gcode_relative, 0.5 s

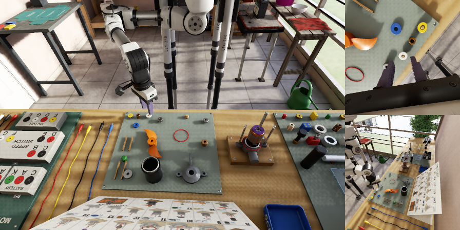R 561 -199 55, 0 0 -100, -70 -71 0, 37. Base. Camera 1071 -28 582, -67 -9 -74, -7 100 -6

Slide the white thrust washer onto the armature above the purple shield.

G91 G1 X-0.8 Y-2.4 Z-8.3
